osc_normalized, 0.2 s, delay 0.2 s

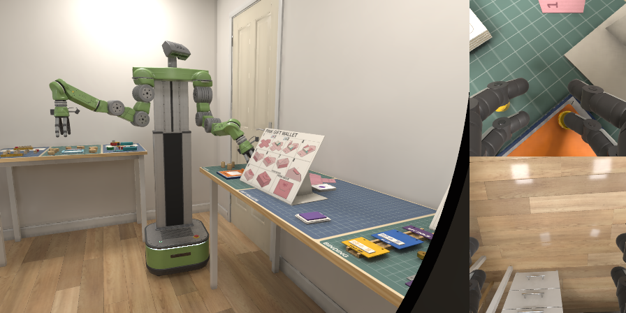R 268 -640 211, 0 0 -100, 100 6 0, 126, tips 18 -74 147, 18 74 147, -18 74 147, -18 -74 147. L 660 372 54, 34 47 -81, 82 -57 1, 36, tips 18 26 147, 18 -26 147, -18 -26 146, -18 25 146. Base. Camera 2101 -256 376, -93 32 -17, 32 95 1

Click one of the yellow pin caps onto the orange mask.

[0.000, 0.000, 0.000, 0.000, 0.000, 0.000, -1.00, 0.000, 0.000, 0.000, 0.000, 0.000, 0.000, 0.000, 0.000, 0.000, 0.000, 0.000, 0.000, 0.000, 0.000, 0.000, 0.000, 0.000, 0.000, 0.42, 0.000, 0.000, 0.000, 0.000, 0.000, 0.000, 0.000, 0.000, 0.000, 0.000, 0.006, 0.001, 0.000, 0.000, 0.000]
